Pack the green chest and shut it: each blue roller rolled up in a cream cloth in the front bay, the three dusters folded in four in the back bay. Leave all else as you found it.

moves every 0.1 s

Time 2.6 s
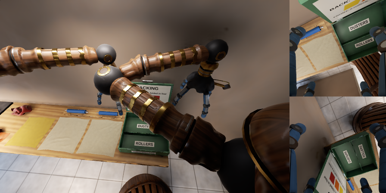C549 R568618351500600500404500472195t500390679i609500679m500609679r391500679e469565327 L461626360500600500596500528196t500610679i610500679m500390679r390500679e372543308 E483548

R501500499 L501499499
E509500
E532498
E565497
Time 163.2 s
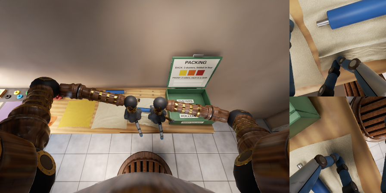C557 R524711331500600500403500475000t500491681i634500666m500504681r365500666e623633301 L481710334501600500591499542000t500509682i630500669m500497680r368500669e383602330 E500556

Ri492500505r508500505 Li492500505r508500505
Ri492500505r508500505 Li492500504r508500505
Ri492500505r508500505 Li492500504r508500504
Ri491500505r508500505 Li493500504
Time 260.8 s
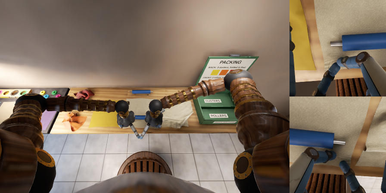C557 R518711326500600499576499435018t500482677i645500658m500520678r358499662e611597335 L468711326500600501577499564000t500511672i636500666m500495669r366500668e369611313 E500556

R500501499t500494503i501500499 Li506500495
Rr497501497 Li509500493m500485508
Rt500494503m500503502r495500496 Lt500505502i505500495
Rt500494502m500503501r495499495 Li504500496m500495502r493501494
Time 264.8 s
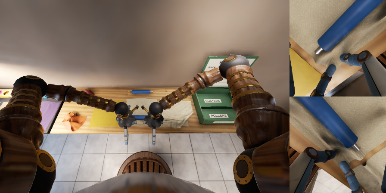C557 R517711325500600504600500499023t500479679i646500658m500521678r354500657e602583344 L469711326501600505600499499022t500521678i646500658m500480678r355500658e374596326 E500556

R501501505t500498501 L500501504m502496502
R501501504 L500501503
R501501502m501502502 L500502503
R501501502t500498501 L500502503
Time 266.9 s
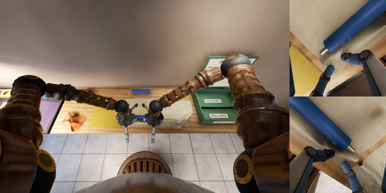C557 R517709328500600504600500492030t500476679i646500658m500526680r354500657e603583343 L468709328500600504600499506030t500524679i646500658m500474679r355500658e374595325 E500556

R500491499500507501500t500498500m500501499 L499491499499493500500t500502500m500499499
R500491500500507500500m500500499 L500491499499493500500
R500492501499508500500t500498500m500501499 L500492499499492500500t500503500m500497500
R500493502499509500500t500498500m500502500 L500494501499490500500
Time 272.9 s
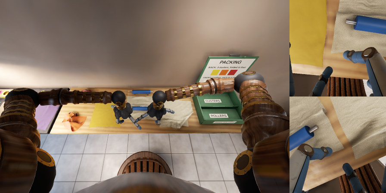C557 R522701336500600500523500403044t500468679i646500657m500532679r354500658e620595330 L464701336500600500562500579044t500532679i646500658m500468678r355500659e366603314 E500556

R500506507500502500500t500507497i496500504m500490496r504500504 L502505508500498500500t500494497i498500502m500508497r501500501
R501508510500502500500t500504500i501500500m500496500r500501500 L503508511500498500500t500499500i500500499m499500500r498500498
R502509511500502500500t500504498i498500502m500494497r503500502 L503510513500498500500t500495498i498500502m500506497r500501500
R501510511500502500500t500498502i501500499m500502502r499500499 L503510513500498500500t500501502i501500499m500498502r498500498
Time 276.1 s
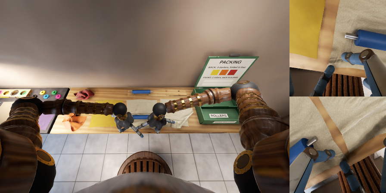C557 R522711321500600501517501401024t500478679i644500659m500521679r354500657e620606326 L466711321500600501557499582031t500526679i646500658m500475678r354500658e366612309 E500556

R500503486 L500502487m499496502
R500503488m500507503 L500502489
R501503489 L500502490
R501503490 L500502491m500496502
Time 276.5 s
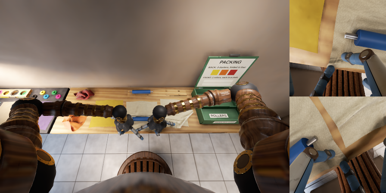C557 R522711317500600501517501401024t500478679i644500659m500521679r354500657e620607325 L466711317500600500557499582031t500526679i646500658m500475678r354500658e366613308 E500556

R501503492m500508503 L499502492t500501500
R501503493 L499502493m500495502e500504496
R501503493 L499502493
R501503494 L500502494
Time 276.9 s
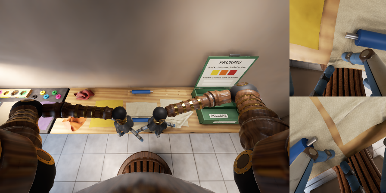C557 R522711315500600501517501401025t500478679i644500659m500522679r354500657e620608325 L466711315500600500557500582033t500527679i646500658m500474679r354500658e366614306 E500556

R501503495
Rm500503501 Lt500500501
Rm500496499 L500502498
Rm500495498
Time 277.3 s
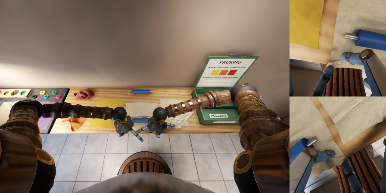C557 R522711315500600501517501401029t500478679i644500659m500526681r354500657e620608324 L466711315500600500557500583034t500526679i646500658m500473679r354500658e365614306 E500556

Rm500495498
hold
Lm499496502
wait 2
R500503495 L500503496500500500500
R500503493500500500500 L500503494m499497502
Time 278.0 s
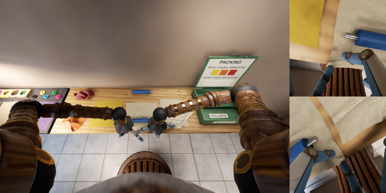C557 R522711314500600501517501401025t500478679i644500659m500523679r354500657e620608324 L466711314500600501556499583033t500526679i646500658m500474679r354500658e365614306 E500556

R501503491501500500500 L500503492501500499500
R501503491501500500500 L500503491501500499500
R500503491501500500500 L500503491501500499500m500502499
R500503492 L500503492m501503498
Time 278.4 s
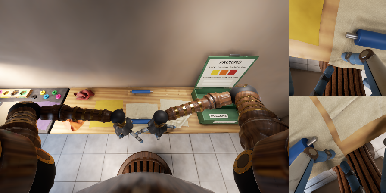C557 R522711312499600504517504401025t500478679i644500659m500523679r354500657e621610324 L466711312502600503556496583036t500526679i646500658m499471681r354500658e364615304 E500556

R501503493500500500500 L500503494500500500500
R501503495501500500500 L499503495501500499500
R501503495505500501500 L499503496503500498500
R501503496508500501500 L499503496505500497500t500500499
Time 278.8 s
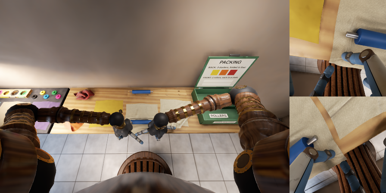C557 R522711310498600509517509402025t500478679i644500659m500523679r354500657e621611322 L466711311505600507556492582034t500527679i646500658m500474679r354500658e362615301 E500556

R501503496509500501500 L499503497506500496500
R501503497510500501500 L499503497506500495500
R501502497510500502500 L499502498507500495500t500499500
R501501498509500502500e499505498 L500501498507500496500
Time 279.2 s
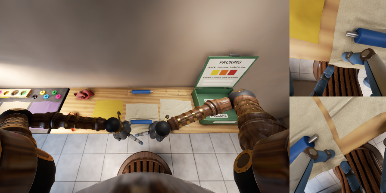C557 R522712310496597523516524404026t500478679i644500659m500523679r354500657e621615320 L466712311512598516555480581034t500527679i646500658m500474679r354500658e357616294 E500556

R501501499506500501500 L501500499
R500500500 L500499501
R500500502 L500500502
R501500502 L500500503
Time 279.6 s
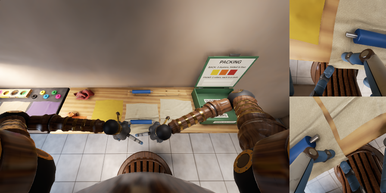C557 R522712311495596528516529406026t500478679i644500659m500523679r354500657e621615320 L466712311513597520555476580033t500526679i646500658m500474679r354500658e356616293 E500556

R501500503 L500500503
R500500503 L500499503
R500500503 L500499503
R501500503 L500500502
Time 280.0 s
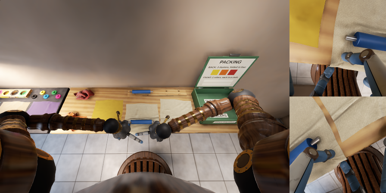C557 R522712312495596528516528405026t500478679i644500659m500523679r354500657e621614320 L466712313513597520555476580034t500526679i646500658m499473679r354500658e356615293 E500556

R501500503 L500500502
R500500503 L501500502
Rm501497499 L500500502m502503499
R501500501
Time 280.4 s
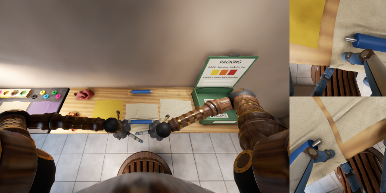C557 R522712314495596528516528405029t500478679i644500659m499526680r354500657e621614321 L466712314513597519555477580036t500526679i646500658m498471680r354500658e357615294 E500556

Rm501495498 L500500501m503505498
Rm501494497
R501500501500500500500m502493497 Lm504506498
R500500501497500499500m502492497 L501500501499500501500
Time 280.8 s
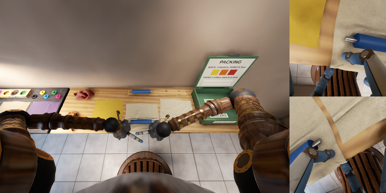C557 R522712314495596527516527405029t500477679i644500659m499526680r354500657e621614321 L465712314513597519555477581035t500526679i646500658m498471680r354500658e357615294 E500556

R500499501494500499500 L502499502496500503500m505506498
R500499502493500499500m502491496 L502499502495500504500m505507498
R500499502493500499500t500500499 L502499502495501504500
R500499502493500498500m502490495 L501498502495501503500m505509497
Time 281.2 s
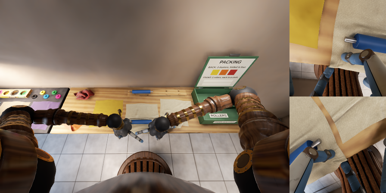C557 R522712314497599517516517403028t500477679i644500659m500525680r354500657e621611323 L466712314508599512556486582036t500525678i646500658m499470681r354500658e360615299 E500556

R500499503494500499500 L501498502496500503500t500501501m505509496
R500499503495500499500t500501500m501490496 L501499503496500503500m504510496
R500499504495500499500m500493497 L501499503497500503500t500501501m504510495
R500499504496500499500t500503498i500500499m500492496r503500502 L500499504497500502500t500502501m504511495
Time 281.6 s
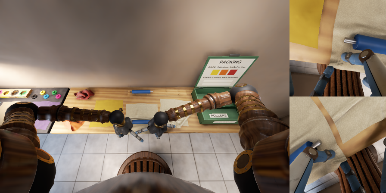C557 R522711315499600509516509402026t500478678i644500659m500524679r354500657e620609324 L466711314505600506556493583034t500526679i646500658m500472680r354500658e363614303 E500556

R500499504497500500500t500505498i497500503m500491496r506500505 L500500504498500502500m504511495
R500500504497499500500i495500504m500490495r508500506 L500500505499500502500
R500500505t500497502i505500496m500498500r497500498 L501500506499500502500m505510495
R500500506498500499500m500497499 L500501507498501501500m505511495
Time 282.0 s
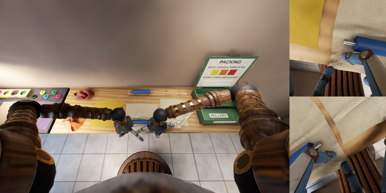C557 R522711316499600504517504402026t500480678i642500661m500526680r357500660e620607326 L466711315502600502556497583036t500526679i646500658m499470680r354500658e364614306 E500556

R500501507498500499500t500496502 L500501507498501501500m506512494
R500502506498500500500i502500498m501493498 L500501507499500502500m506514494
R501502505498500500500m501492497 L500502507500500502500t500503501m507515493
Rm501491497 L500502506500500501500m508516492
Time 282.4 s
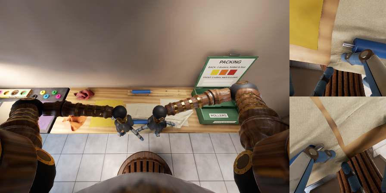C557 R522711317500600500517500401030t500479678i646500658m499528681r355500658e620606327 L466711317500600499556500583037t500525678i646500658m497468681r354500658e366613309 E500556

R500502503t500498501m502489496 Lm509518492
R500502503m502488495 Lt500504502m509519491
Rm502487494 Lt500505502m510520490
Rm502486494 Lm510521490
R501502502500500500500t500497501m502484493 L499501504501501501500m510522489
R501501502499500500500m502483492 L499501503500501501500t500505503m511522489
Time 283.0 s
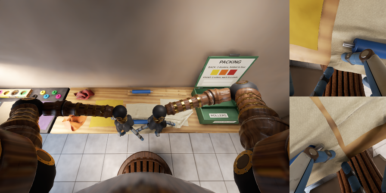C557 R522711317500600499517499401030t500479678i646500658m499528681r355500658e620606327 L466711317500600499556501583037t500525678i646500658m497469680r354500658e366613309 E500556

R501501502499500499500m503483492 L499500503500500501500m511523488
R500501501499500499500m503482491 L500500503500500502500t500505503m512523488
R500501502t500497502m503481491 Lt500505502m512524487
Rt500497502m503480490 L500502501m497495503
